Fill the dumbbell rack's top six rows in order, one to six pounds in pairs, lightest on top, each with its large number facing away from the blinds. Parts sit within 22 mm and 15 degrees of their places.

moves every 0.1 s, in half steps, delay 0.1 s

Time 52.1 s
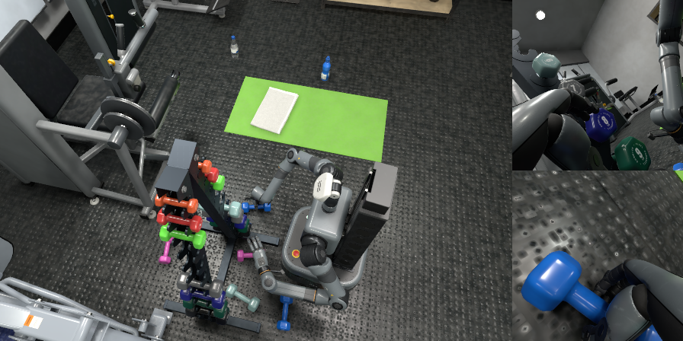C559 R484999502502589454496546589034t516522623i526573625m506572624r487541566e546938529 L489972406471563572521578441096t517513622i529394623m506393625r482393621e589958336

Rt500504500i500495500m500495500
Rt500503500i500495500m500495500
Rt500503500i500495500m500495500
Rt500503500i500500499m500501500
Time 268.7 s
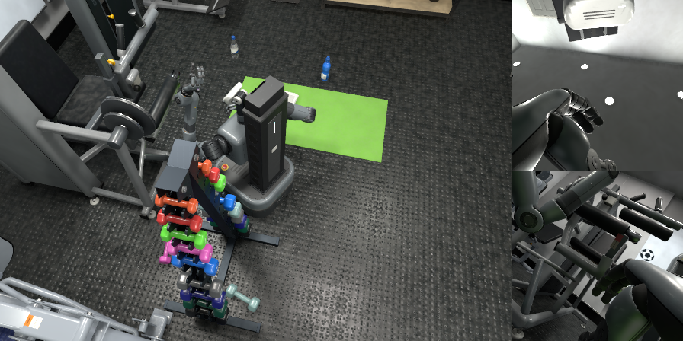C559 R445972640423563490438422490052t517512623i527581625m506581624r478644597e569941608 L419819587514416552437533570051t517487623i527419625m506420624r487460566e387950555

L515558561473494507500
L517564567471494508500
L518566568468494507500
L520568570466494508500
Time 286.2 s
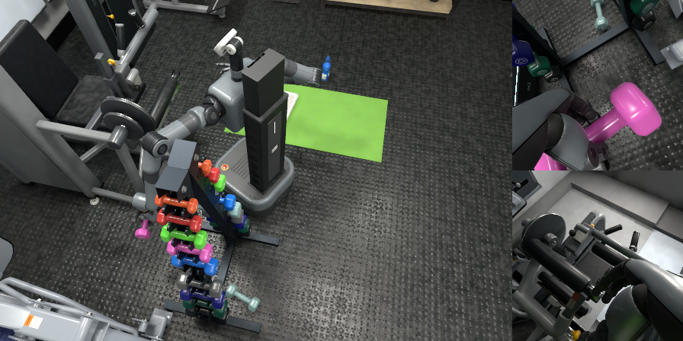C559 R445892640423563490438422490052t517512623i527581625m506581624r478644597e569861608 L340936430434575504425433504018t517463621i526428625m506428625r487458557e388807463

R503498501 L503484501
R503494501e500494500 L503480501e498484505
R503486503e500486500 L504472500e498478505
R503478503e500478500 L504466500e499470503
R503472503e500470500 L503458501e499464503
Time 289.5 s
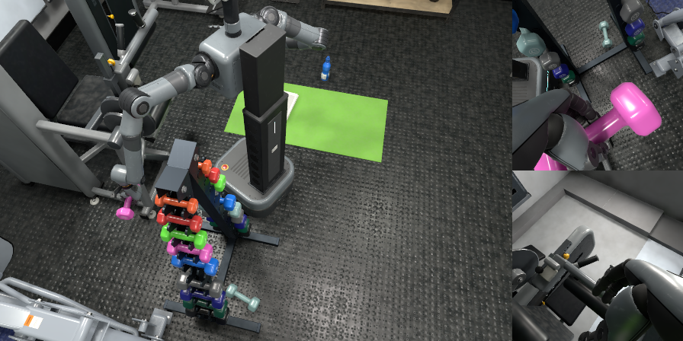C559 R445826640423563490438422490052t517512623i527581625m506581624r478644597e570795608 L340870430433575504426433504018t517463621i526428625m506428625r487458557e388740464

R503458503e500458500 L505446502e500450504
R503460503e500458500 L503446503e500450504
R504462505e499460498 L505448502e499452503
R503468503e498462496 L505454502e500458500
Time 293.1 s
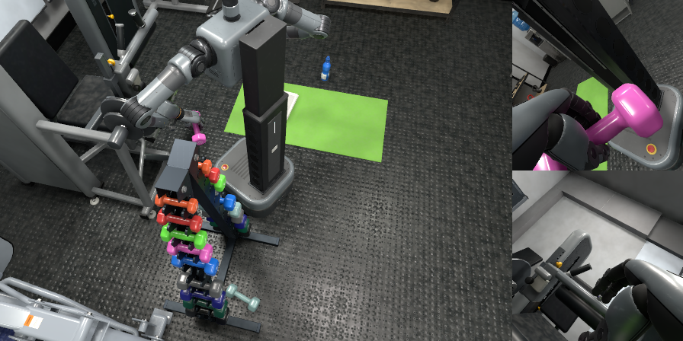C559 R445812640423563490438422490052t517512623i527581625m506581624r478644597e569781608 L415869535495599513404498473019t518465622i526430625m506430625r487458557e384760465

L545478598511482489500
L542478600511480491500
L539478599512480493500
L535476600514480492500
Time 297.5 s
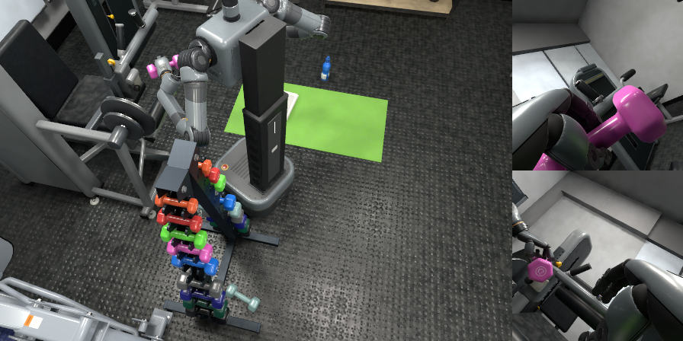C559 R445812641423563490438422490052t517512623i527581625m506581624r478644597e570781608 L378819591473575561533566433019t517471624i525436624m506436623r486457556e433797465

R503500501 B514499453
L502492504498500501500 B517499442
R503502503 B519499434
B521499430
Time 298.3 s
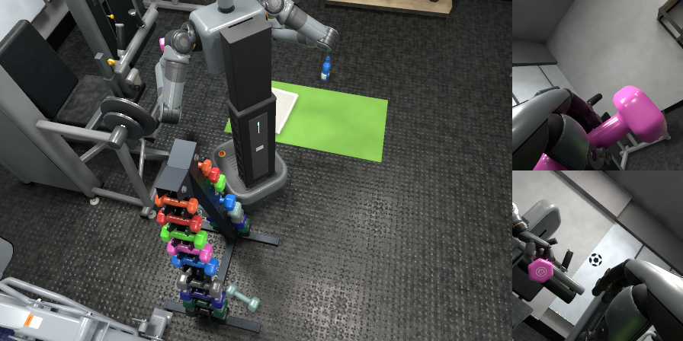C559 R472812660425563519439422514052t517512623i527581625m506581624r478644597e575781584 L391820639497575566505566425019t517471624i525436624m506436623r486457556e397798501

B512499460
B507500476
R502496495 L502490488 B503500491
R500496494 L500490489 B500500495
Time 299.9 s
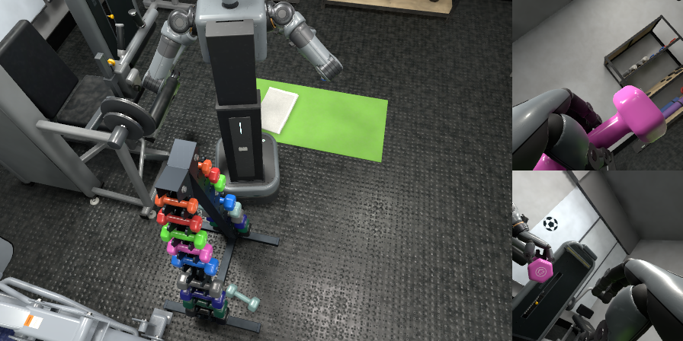C559 R516812652442563552452422541052t517512623i527581625m506581624r478644597e574781540 L434820671528575560470566431019t517471624i525436624m506436623r486457556e377798543

B500500418
R501500497 L500490496 B500500415
B500500415
B500500415
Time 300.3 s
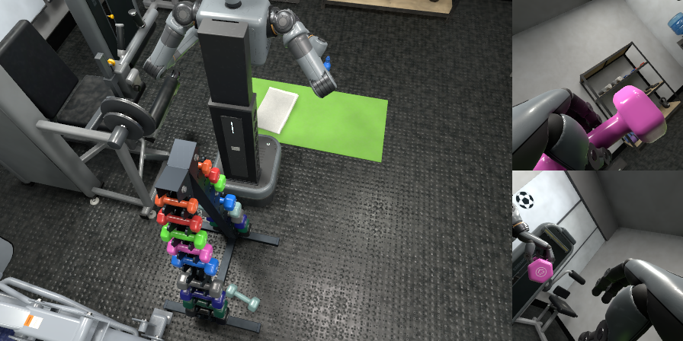C559 R539812636458563566465422552052t517512623i527581625m506581624r478644597e562781510 L465820676543575550453566442019t517471624i525436624m506436623r486457556e376798572

B500500417
B500500420
B500500424
B500500427
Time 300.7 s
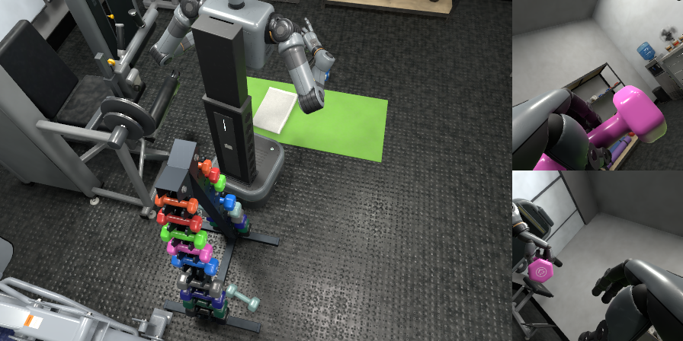C559 R553812620473563573477422558052t517512623i527581625m506581624r478644597e550781494 L489820675553575540441566453019t517471624i525436624m506436623r486457556e379798589

L496490495 B500500433
B500500439
L494490496 B500500445
B500500451
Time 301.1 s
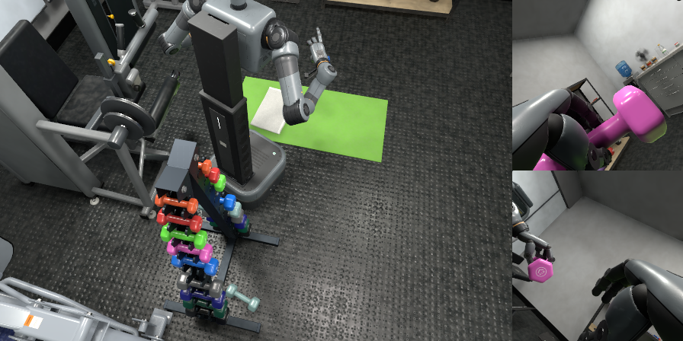C559 R562812603488563577489422562052t517512623i527581625m506581624r478644597e534781479 L511820669559575529433566466019t517471624i525436624m506436623r486457556e386798608

B500500458
R497498499 B500500466
L495490498 B500500474
B500500482
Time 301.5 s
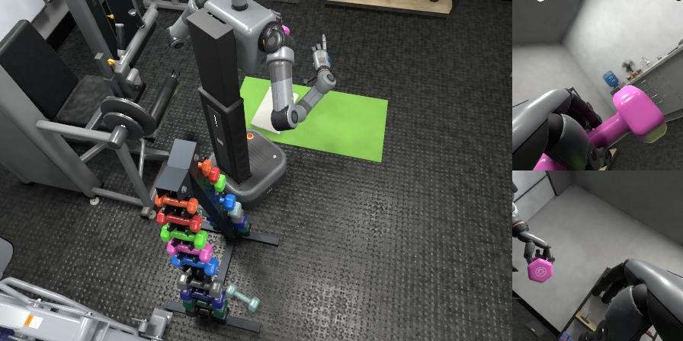C559 R566812591498563578497422563052t517512623i527581625m506581624r478644597e521781471 L524820663563575521429566474019t517471624i525436624m506436623r486457556e393798620

R497500499 L493490499 B500500490
B500500497
B500500496
R499498498 B500500491
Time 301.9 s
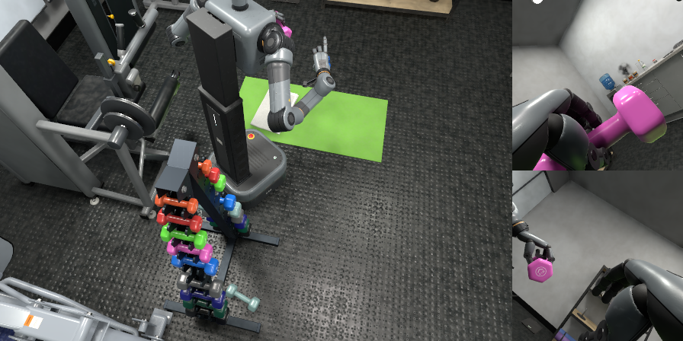C559 R567812589500563578498422563052t517512623i527581625m506581624r478644597e519781470 L525820662563575520429566476019t517471624i525436624m506436623r486457556e394798622

B500500484
B499500479
B499500474
L496490495 B499500470
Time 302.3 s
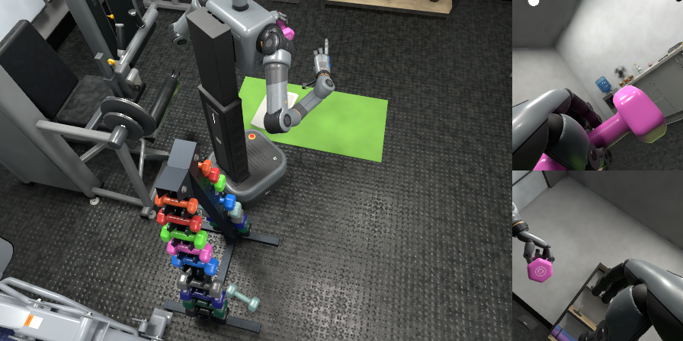C559 R568812584504563578502422563052t517512623i527581625m506581624r478644597e513781467 L531820659564575516428566480019t517471624i525436624m506436623r486457556e397798626

B499500464
R498500496 B499500459
L497490497 B499500455
B498500451
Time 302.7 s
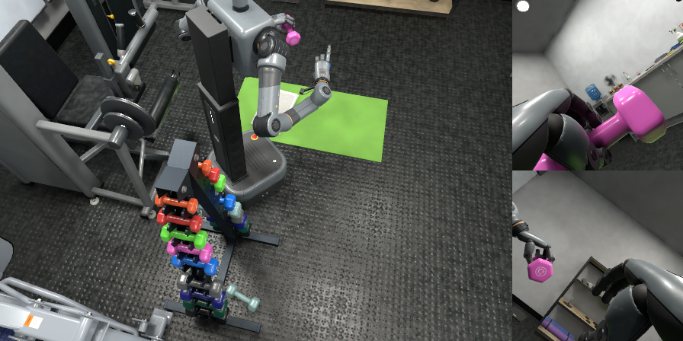C559 R569812572513563577509422562052t517512623i527581625m506581624r478644597e501781462 L541820650565575508426566489019t517471624i525436624m506436623r486457556e405798634

R498498496 B498500447
B498500443
B498500440
B498500436
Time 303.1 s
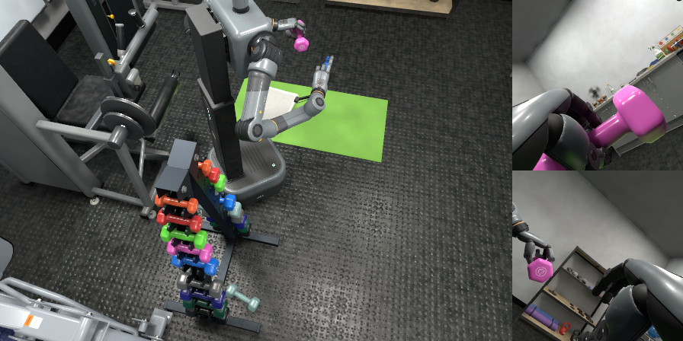C559 R568812554526563573519422560052t517512623i527581625m506581624r478644597e483781458 L554819637566575497425566501019t517471624i525436624m506436623r486457556e417798643

B498500432
B498500428
L495490498 B498500426
L495490498 B498500422
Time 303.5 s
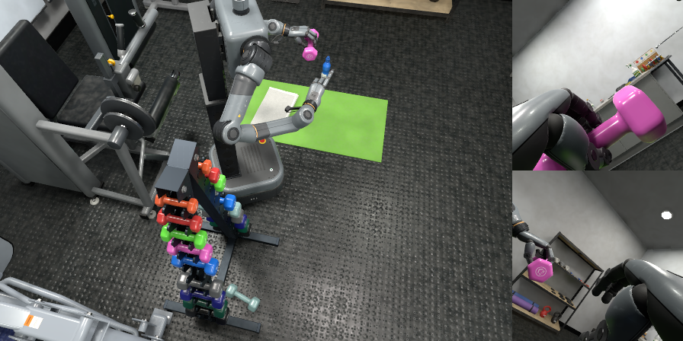C559 R563812533541563566531422555052t517512623i527581625m506581624r478644597e460781457 L567819617564575484427566517019t517471624i525436624m506436623r486457556e434798652

B497500420
B497500419
B497500417
B498500415
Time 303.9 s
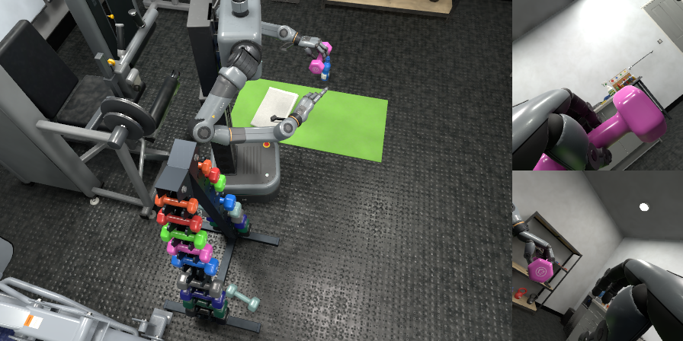C559 R554812514554563556542422547052t517512623i527581625m506581624r478644597e440781460 L575819595559575471432566532019t517471624i525436624m506436623r486457556e449798656

B497500413
B497500412
B497500412
B498500412
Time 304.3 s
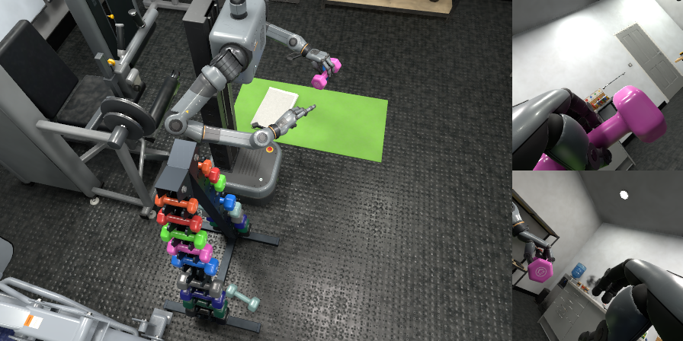C559 R538812494566563541553422535052t517512623i527581625m506581624r478644597e414781471 L579820567550575456442566548019t517471624i525436624m506436623r486457556e472798658

R496498500 B497500410
B497500411
B497500412
L494490502 B497500414
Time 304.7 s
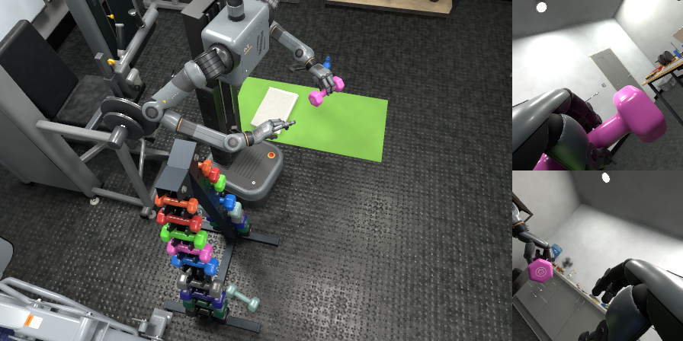C559 R516812478574563522560422520052t517512623i527581625m506581624r478644597e390781488 L575820538536575445457566562019t517471624i525436624m506436623r486457556e496798653

B497500415
B497500417
B498500418
B498500420
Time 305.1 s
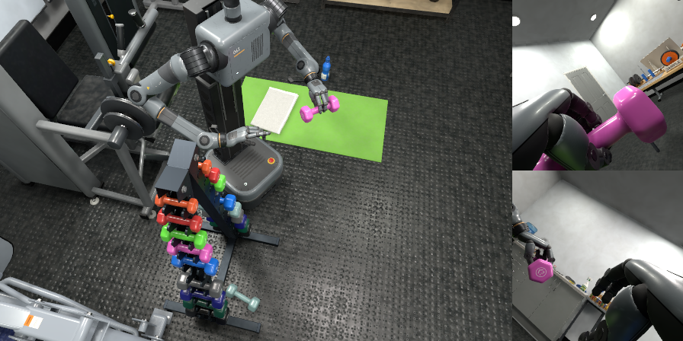C559 R492812469578563503563422504052t517512623i527581625m506581624r478644597e373781510 L564820512522575438474566570019t517471624i525436624m506436623r486457556e516798643

L498490505 B497500422
B497500426
B498500429
B498500432
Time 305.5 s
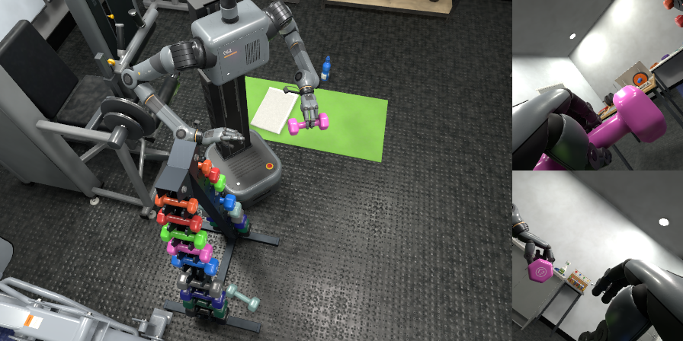C559 R469812465576563485562422490052t517512623i527581625m506581624r478644597e362781533 L548820491507575434491566575019t517471624i525436624m506436623r486457556e533798630

B498500435
R499500503 B498500439
R499500503 B498500443
B498500448
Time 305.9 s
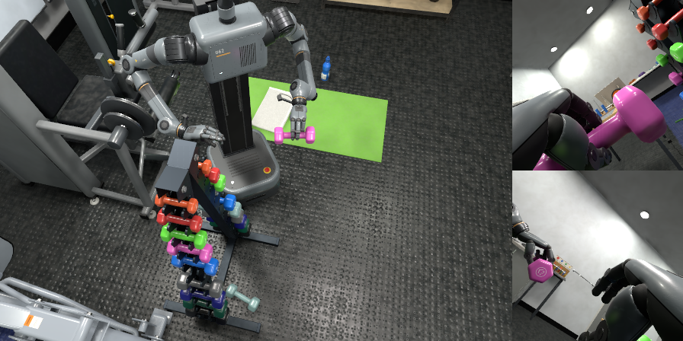C559 R449812467572563471559422478052t517512623i527581625m506581624r478644597e358781555 L533820477494575434505566575019t517471624i525436624m506436623r486457556e544798616

L500490506 B498500451
B498500455
B498500460
B499500465
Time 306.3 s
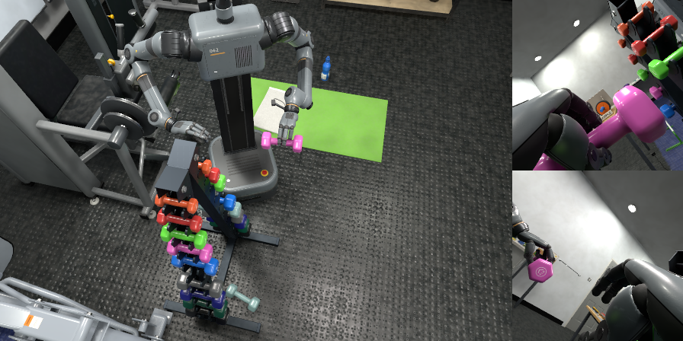C559 R434812471567563460555422469052t517512623i527581625m506581624r478644597e357781574 L518820468484575436517566573019t517471624i525436624m506436623r486457556e552798601

L500490506 B499500471
R501498502 B499500475
B499500480
B500500485
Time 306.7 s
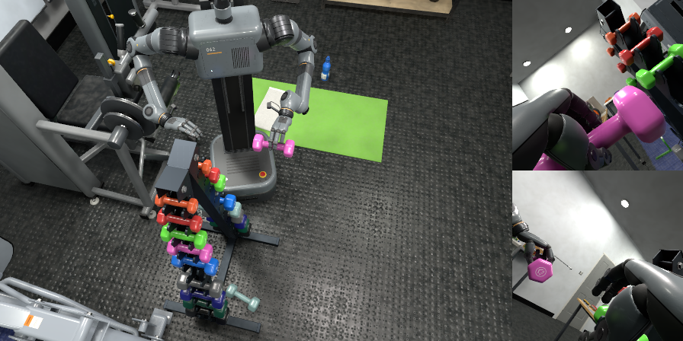C559 R427812474563563455552422465052t517512623i527581625m506581624r478644597e358781583 L510820465479575437522566572019t517471624i525436624m506436623r486457556e554798595

L502490506 B500500491
L502490506 B500500495
R501500502
hold
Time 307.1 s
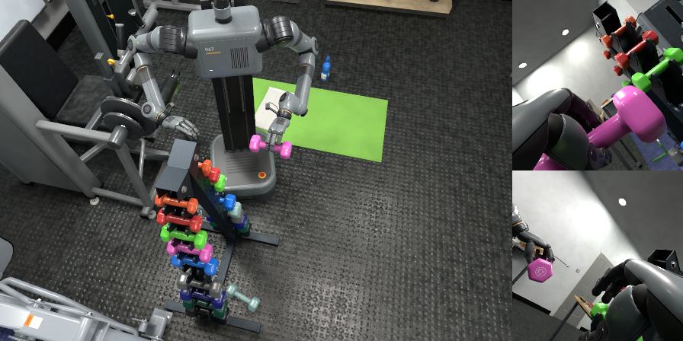C559 R425812475562563454551422464052t517512623i527581625m506581624r478644597e358781585 L508819464478575438524566571019t517471624i525436624m506436623r486457556e555798593

hold
L477496501496502502500
L453504496492504506500
L430514492486504508500
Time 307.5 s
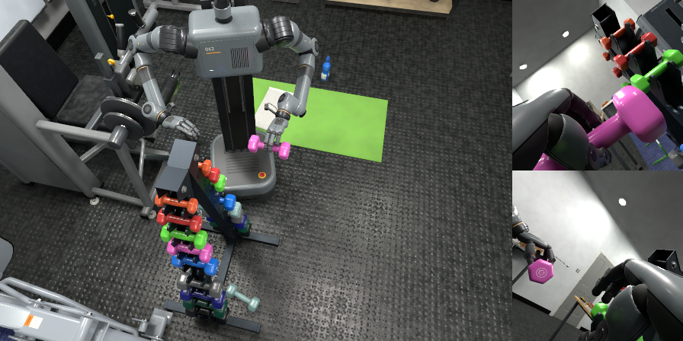C559 R425812475562563453551422464052t517512623i527581625m506581624r478644597e358781585 L503821463475573436523569569019t517471624i525436624m506436623r486457556e556799590

L417518489484502509500
L408522486482500510500e482538447
L403520486482496508500e453548455
L401520487484492504500e423552471
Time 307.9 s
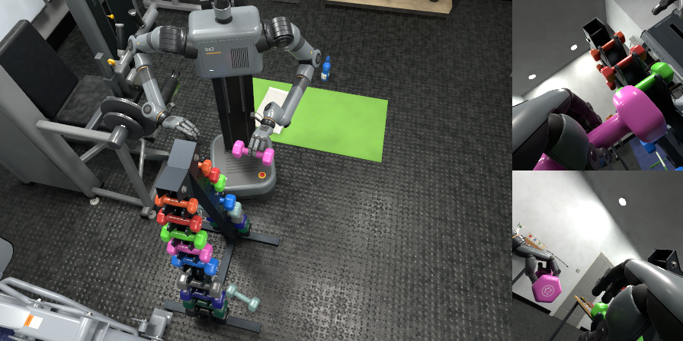C559 R425812475562563454552422464052t517512623i527581625m506581624r478644597e358781585 L484827459471562427518578560019t517472624i525436624m506436623r486457556e554806579

L400518488488490503500e405548479
L400518488493490503500e398542480
L400518488496492502500e398532480
L406516487499496498500e410522477
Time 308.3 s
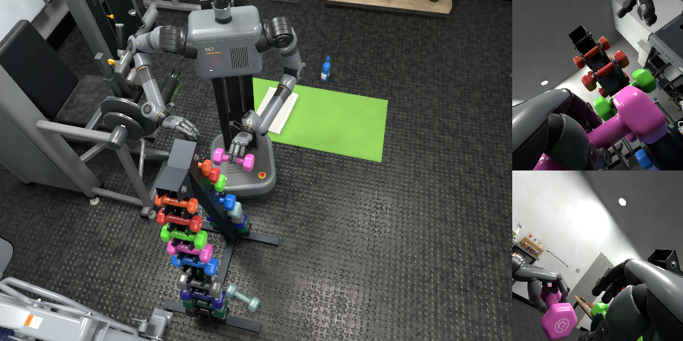C559 R425812475562563454551422464052t517512623i527581625m506581624r478644597e358781585 L465832455475557422513582555019t517472624i525436624m506437623r486457556e539814575

L415514488e425514475
L432508492501502497500e441510479
L451502497501502497500e460506486
L477496501e478502494
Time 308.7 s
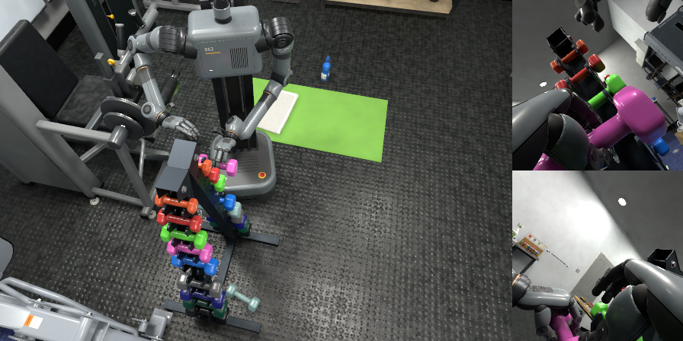C559 R425812475562563454551422464052t517512623i527581625m506581624r478644597e358781585 L447837452477557421515582555019t517472624i525436624m506437623r486457556e522818567

Le490498502
hold
hold
L498492484
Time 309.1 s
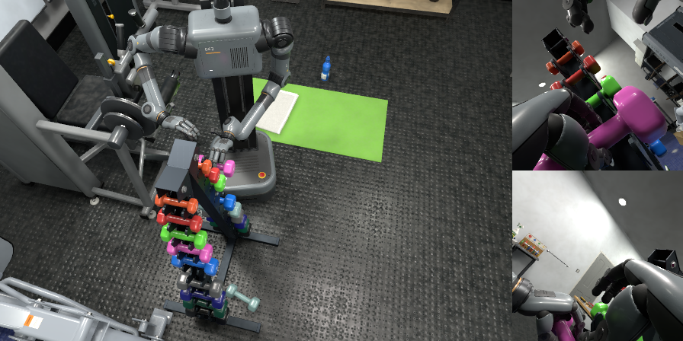C559 R425812475562563454551422464052t517512623i527581625m506581624r478644597e358781585 L446837452477557421515582555019t517472624i525437624m506437623r486457556e521818567

L493494462e484506466
L490494444t503469488i499509497e477506451
L488496440e478504446
L488496446e478500448
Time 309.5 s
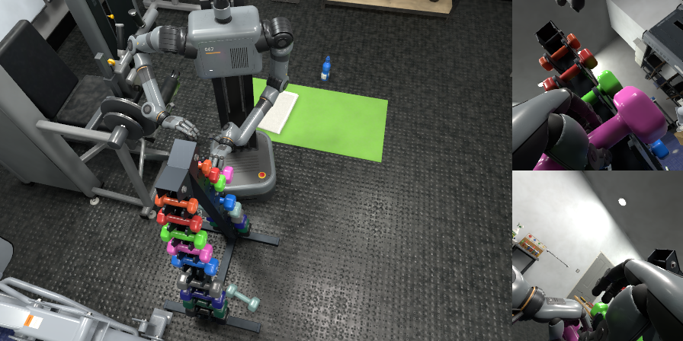C559 R425812474562563454551422464052t517512623i527581625m506581624r478644597e358781585 L444838440477557421515582555019t516473624i525437623m506437623r486457556e518819557

L490498456e482498456
L492504464e486498460
L492508471500502500500e489498463
L494510476
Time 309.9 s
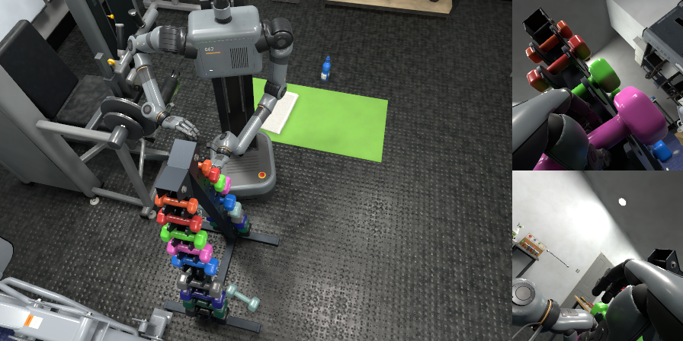C559 R425812475562563454551422464052t517512623i527581625m506581624r478644597e358781585 L442841431477557421515582555019t516473624i525437623m506437623r486457556e516818546

L497512482
L496514491
L498516496e506496474
L500514500e508496477
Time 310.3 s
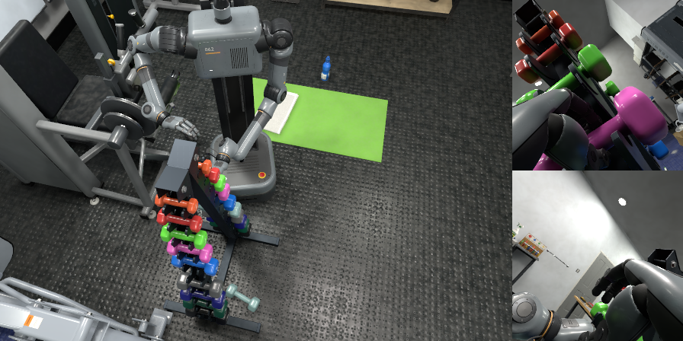C559 R425812475562563454551422464052t517512623i527581625m506581624r478644597e358781585 L440846427476557421515582555019t516473624i525437623m506437623r486457556e516817539

L503514503e503498486
L502504506e498502496
L502500506e496502502
Le496502502
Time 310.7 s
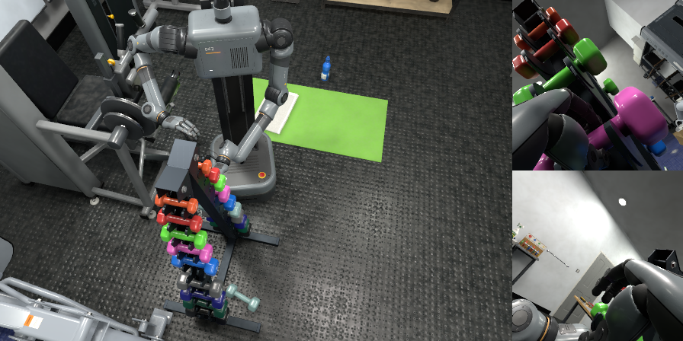C559 R425812475562563453551422464052t517512623i527581625m506581624r478644597e358781585 L441848427477557421515582555019t516473624i525437623m506437623r486456556e517817538

hold
L502492504500500500500
hold
hold
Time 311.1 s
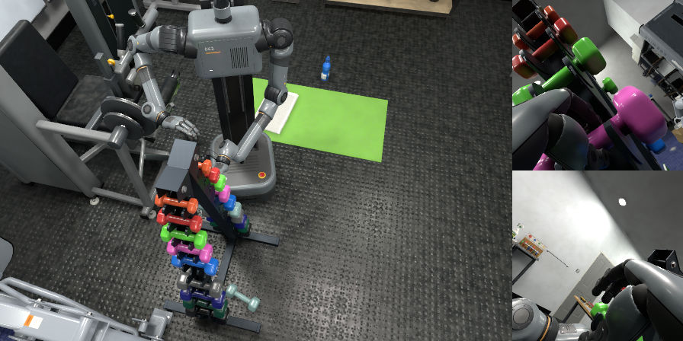C559 R425812475562563454551422464052t517512623i527581625m506581624r478644597e358781585 L441848427477558422516581556019t516473624i525437623m506437623r486456556e516817538

hold
L502492504500500500500
hold
hold
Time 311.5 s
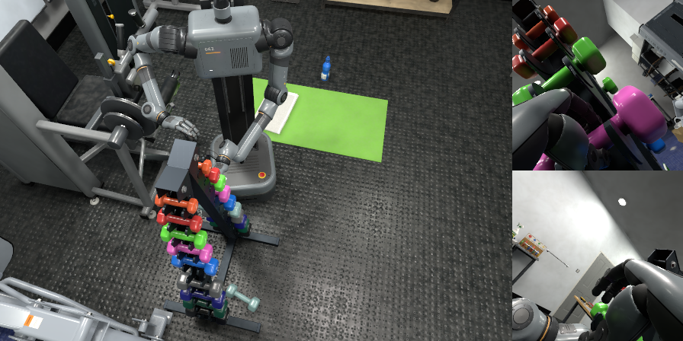C559 R425812475562563454551422464052t517512623i527581625m506581624r478644597e358781585 L441848427478559422516581556019t516473624i525437623m506437623r486456556e516817539

hold
Lt503471489i499508497
L501498502t501485496i500504499m500503499
Lt500501500i500499500m500499500
hold
Lt500501500i500498500m500498500
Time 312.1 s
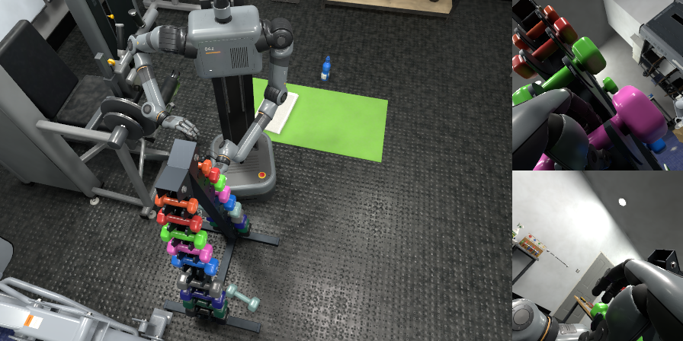C559 R425812475562563453551422464052t517512623i527581625m506581624r478644597e358781585 L441848427478558422516581556021t516475624i525437624m506437623r486457556e516817538

Li500498500m500497500
Lt500500499i500497500m500496500
Lt501507499i501490501m500490501r500502504
Lt501512499i501486501m500487501r500501505
